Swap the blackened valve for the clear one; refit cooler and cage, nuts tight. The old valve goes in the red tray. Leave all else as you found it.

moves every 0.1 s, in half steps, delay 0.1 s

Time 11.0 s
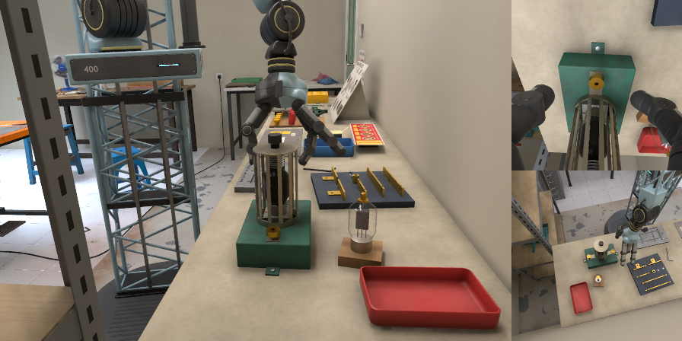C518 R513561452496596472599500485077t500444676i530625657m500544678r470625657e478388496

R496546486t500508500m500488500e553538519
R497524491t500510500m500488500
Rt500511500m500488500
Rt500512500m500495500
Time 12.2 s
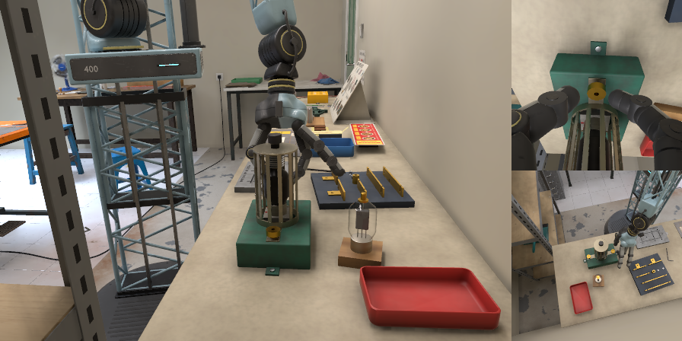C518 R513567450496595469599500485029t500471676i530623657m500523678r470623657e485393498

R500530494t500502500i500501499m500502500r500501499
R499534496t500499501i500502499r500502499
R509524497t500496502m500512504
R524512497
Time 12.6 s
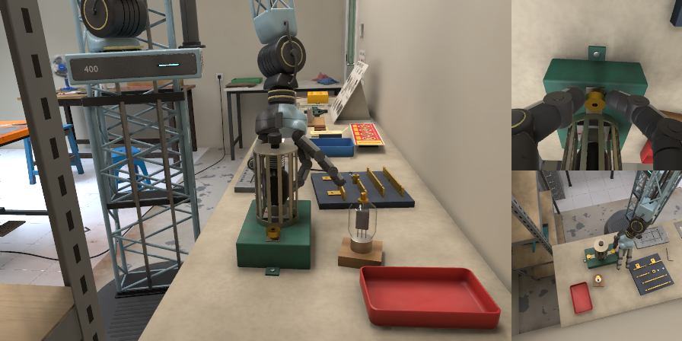C518 R514574449497595469599499486025t500474676i530625656m500523677r470625656e490399499

R519500485
R499498470
R491498455
R501500446t500504499
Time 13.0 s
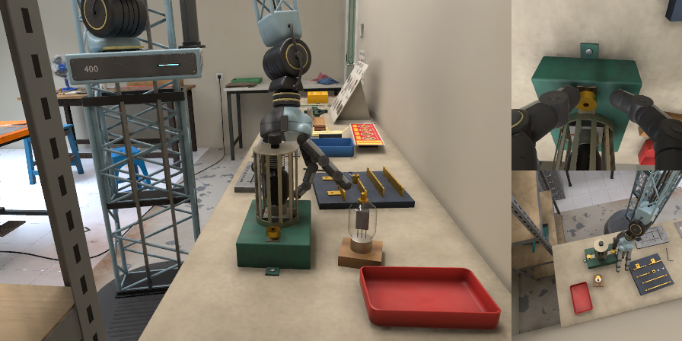C518 R515574445496595469599499485033t500468677i530625657m500524678r470625657e488400494

R487500462t500507498
R449500490t500508498
R444498518
R479498533t500501500
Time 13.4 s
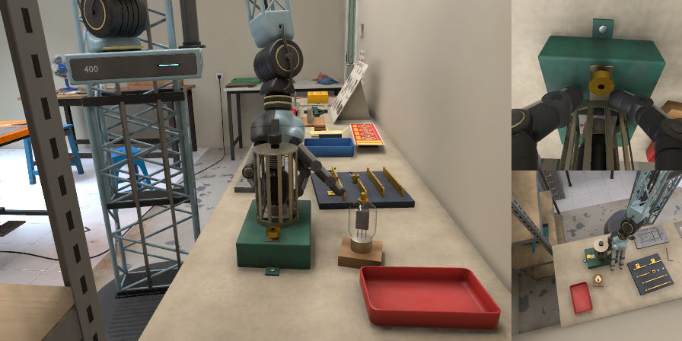C518 R508574441497595469599499486030t500474675i530625657m500528679r470625657e488399495

R504500541t500499500m500496499
R501502551m500492498
R515498538m500488497
R551500512m500485496
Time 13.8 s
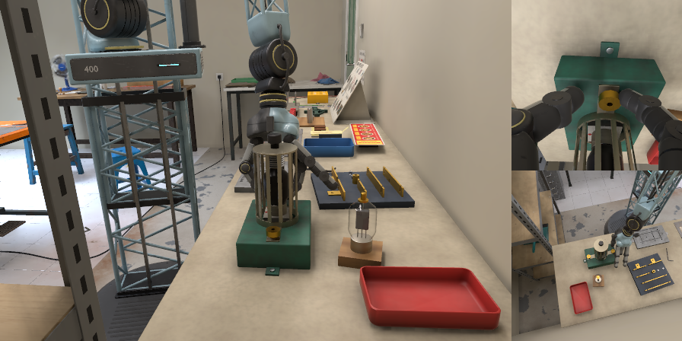C518 R509574450497595469599499486032t500474676i530625657m500529679r470625657e492399503

R554500484e474506443
R517502466m500499500e475504448
R494498458t500501500m500503501
R502500448501498498500t500505500
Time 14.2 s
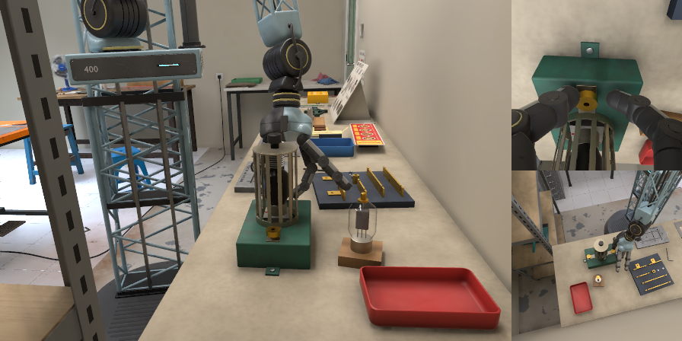C518 R514574445496595469599499485030t500468677i530625657m500522677r470625657e488400494

R487502462t500506499m500503501
R449500488t500508499
R446498518t500505499
R481496534t500501500
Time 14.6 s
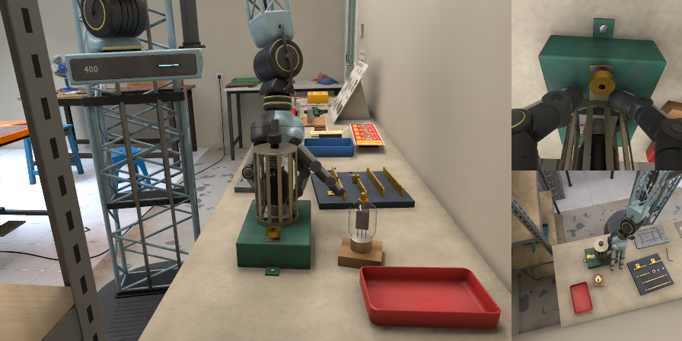C518 R508574441497595469599499486030t500474676i530625657m500528679r470625657e487399494

R504500541t500499500
R499502550m500492498
R515500538m500488497
R551500512m500486497
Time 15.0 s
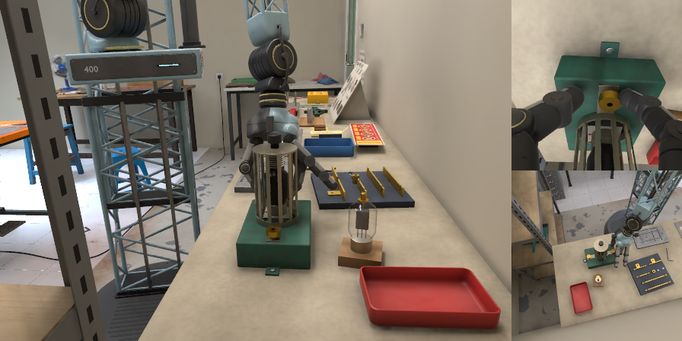C518 R509574449497595469599499486032t500474676i530625657m500529679r470625657e492399502

R554500484m500490498
R517500468m500499500
R494498458m500503501
R502500448t500505499
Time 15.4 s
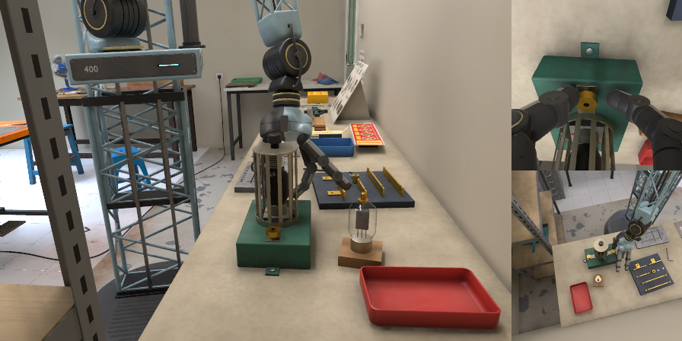C518 R514574445496595469599499486030t500468677i530625657m500522678r470625657e488400494

R488502460
R449500488t500508498
R444498518t500504499
R481496534t500501500
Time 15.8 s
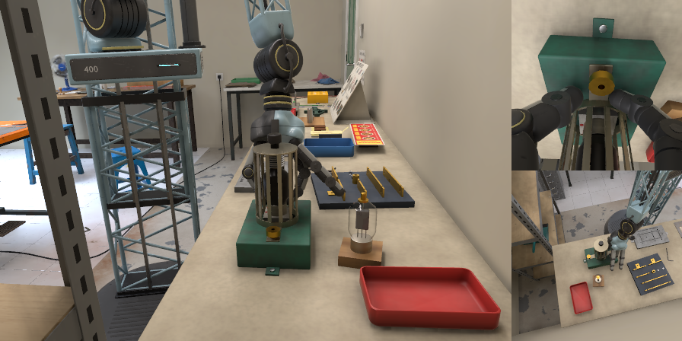C518 R507574441497595470599499486030t500474676i530625657m500528679r470625657e488399494

R506500542t500499500
R500502552m500492497
R514500540m500489497e508498520
R551500512m500486496e486502470
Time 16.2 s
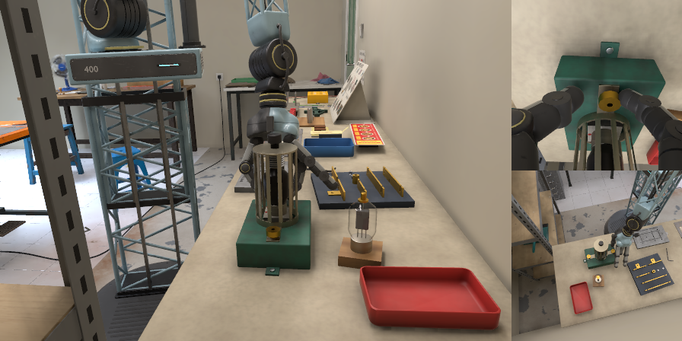C518 R509574450497595469599499486032t500473676i530625657m500529679r470625657e492399503

R552500481e477506447
R517500466m500499500e479504453
R496498459m500503501e481504460
R501500450t500505499e478508457
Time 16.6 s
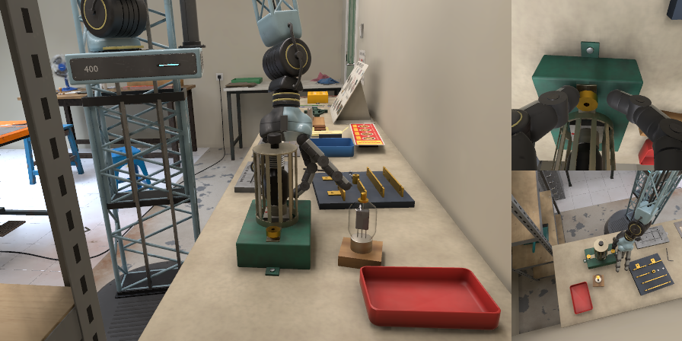C518 R514574445496595469599499486031t500468677i530625657m500522677r470625657e488400493

R487500462t500507499
R449500488t500508499
R446498518t500504499
R481498534t500501500
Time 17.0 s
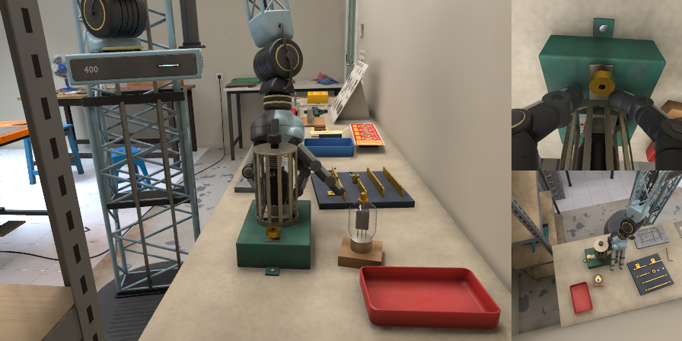C518 R507574441497595469599499486029t500474676i530625657m500526678r470625657e487399494

R506500542t500499500m500498500
R500502552m500493498
R504500541m500489498
R524500516m500486497
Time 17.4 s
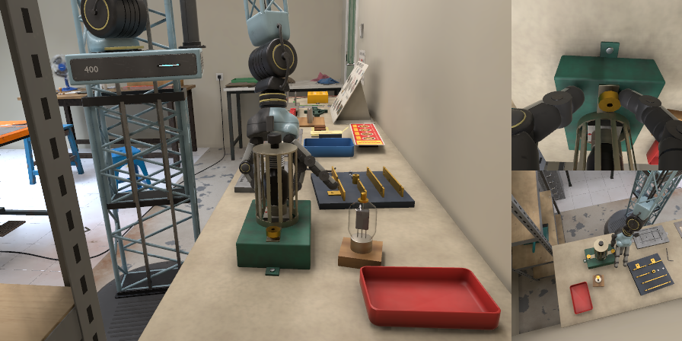C518 R509574450497595469599499486033t500474676i530625657m500531679r470625657e492398503

R532500498m500488497
R518500495m500497499
Rm500502501
Rm500504501
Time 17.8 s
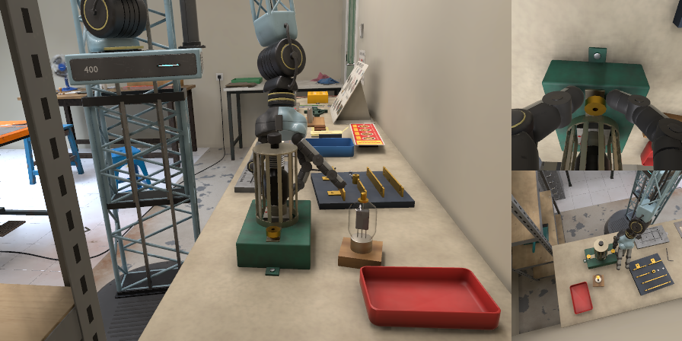C518 R513574449497595469599499486024t500474676i530625657m500521677r470625657e490399499

hold
R509500499
R524500497
R519500487
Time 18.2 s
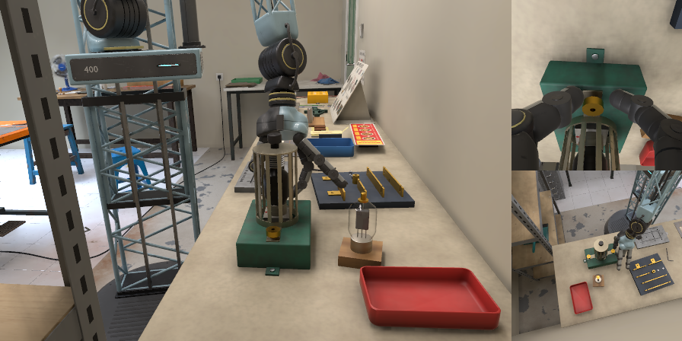C518 R515574449497595469599499486027t500474676i530625657m500524678r470625657e490399498

R498500472
R489498456
R501500446
R488502460t500505499
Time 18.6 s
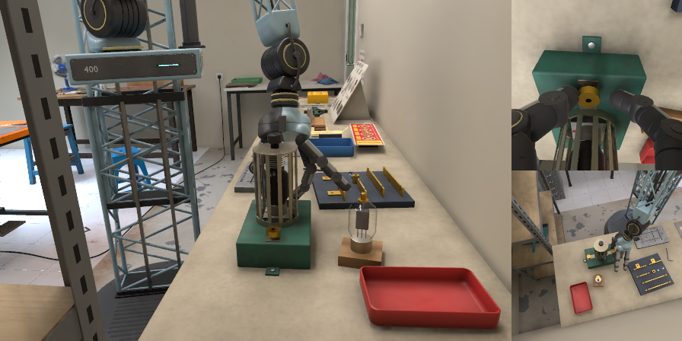C518 R514574442496595469599499486032t500469677i530625657m500524678r470625657e487400492

R449500488t500507498
R444498518t500504499
R481496534t500501500
R505500544
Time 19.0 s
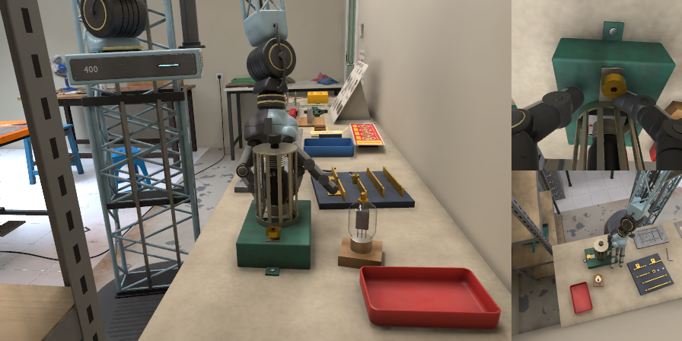C518 R508573442497595469599498486034t500474676i530625657m500532680r470625657e489399497

R500502552m500491498
R513500538m500488497e509498518
R551500512m500485497e487502469
R554500484e477506447
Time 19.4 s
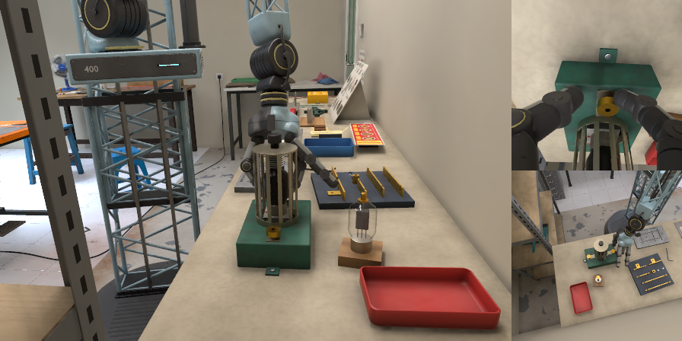C518 R513574450497595469599499486027t500474676i530625657m500524677r470625657e491399500

R517500468m500499500e479506453
R494498458m500503501e481504460
R502500448m500504501e480508458
R488502460t500505499e485502476
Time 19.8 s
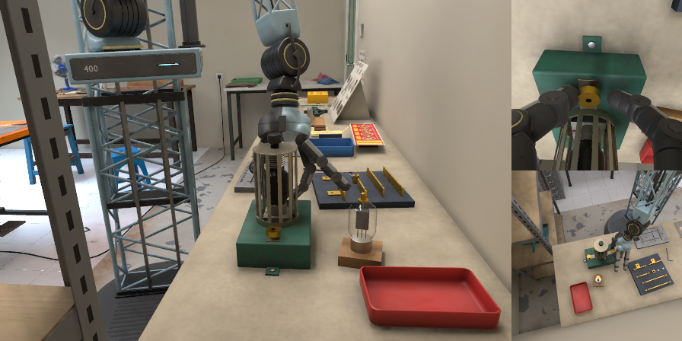C518 R514574442496595469599499486031t500468677i530625657m500523678r470625657e486400491

R449500488t500507498
R444498518t500504499
R481496534t500501500
R505500544
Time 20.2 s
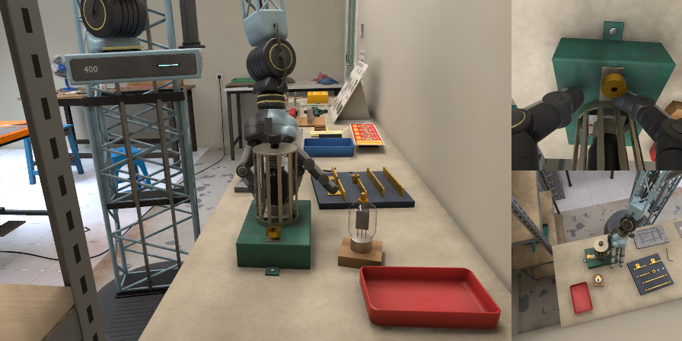C518 R507573442497595469599498486034t500474676i530625657m500531680r470625657e488399496

R500502552t500499500m500492498
R514500540m500488497
R551500512m500486496
R554502484
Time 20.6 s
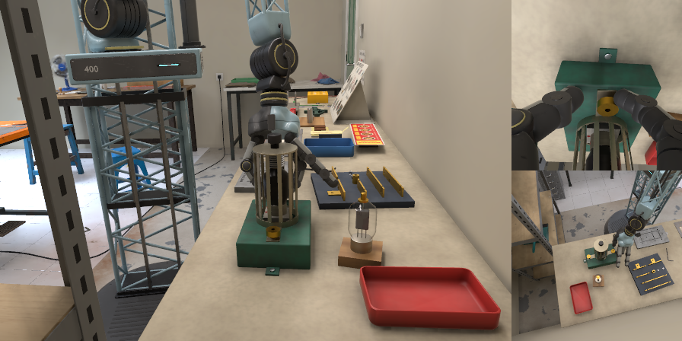C518 R513574450497595469599499486027t500473676i530625657m500524678r470625657e491399500

R515500465m500499500
R494498458m500502501
R502500448m500503502
R487502462t500506499m500502501
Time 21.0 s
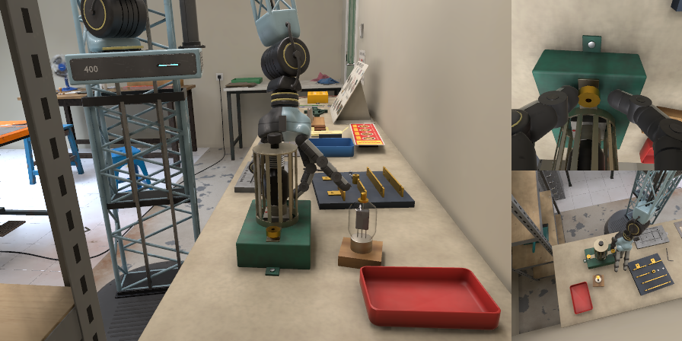C518 R514574442496595469599499486031t500468677i530625657m500523678r470625657e486400491

R449500488t500507499
R444498518
R481496534t500501500
R505500544
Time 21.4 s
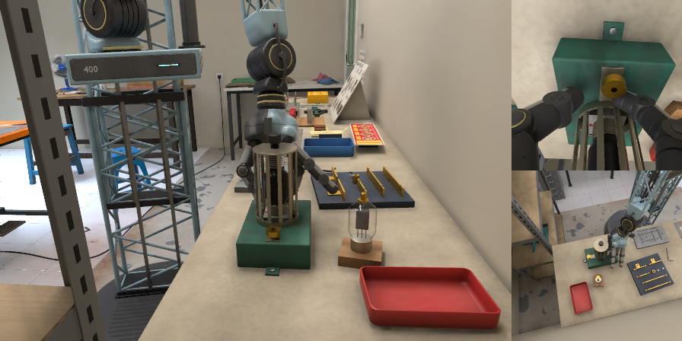C518 R507573442497595469599498486034t500474676i530625657m500531680r470625657e489399497

R500502552t500499500m500492498
R513500538m500488497e509498518
R551500512m500486496e487504469
R554500484m500490497e477506447
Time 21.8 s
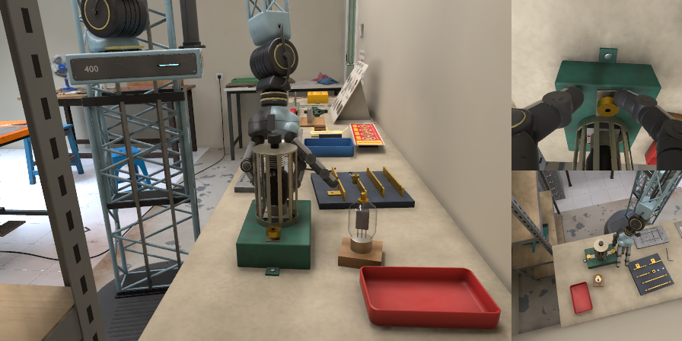C518 R513574450497595469599499486027t500474676i530625657m500524678r470625657e491399500

R517500468m500499500e479506453
R494498458m500503501e481504460
R502500448e480508458
R488502460t500506499e486502477
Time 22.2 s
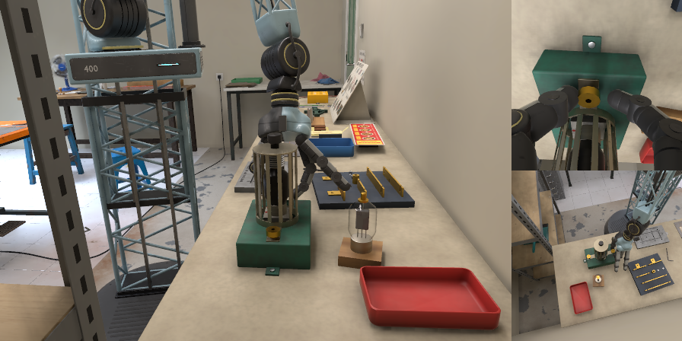C518 R514574442496595469599499486032t500468677i530625657m500523678r470625657e486400491

R449500488e503492516
R444498518e519490544
R480498536t500501500e523494547
R505500544
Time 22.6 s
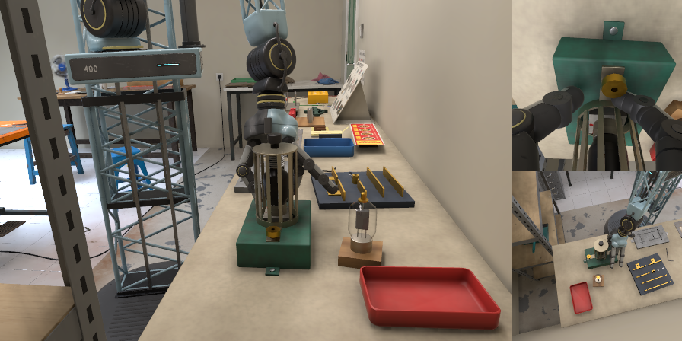C518 R507573442497595469599498486034t500474676i530625657m500531679r470625657e488398496

R499500554t500499500m500492498
R504498541m500488498
R524500516m500485497
R533502496m500489498
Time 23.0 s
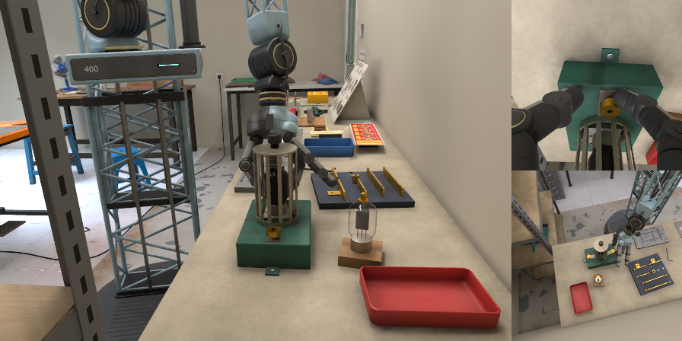C518 R510573450497595469599499486027t500473676i530625657m500524678r470625657e491398502

R518502495m500498500
Rm500503501
R499498502
Rt500501500m500502500
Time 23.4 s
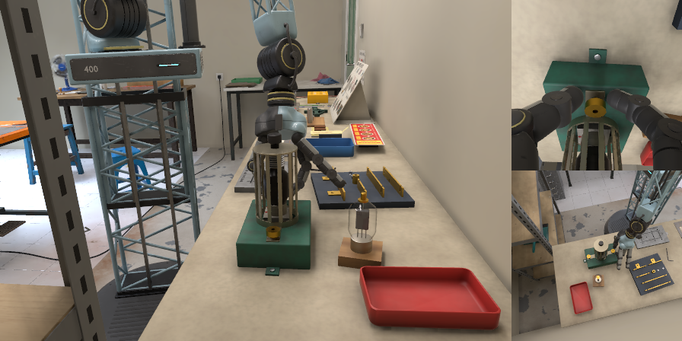C518 R513574450497595469599499486026t500473676i530625657m500523678r470625657e490398499

R499500496500506500500t500498500m500504500
R499498491500514500500t500497500m500504500
R499498485498522499500
R499498483498528499500
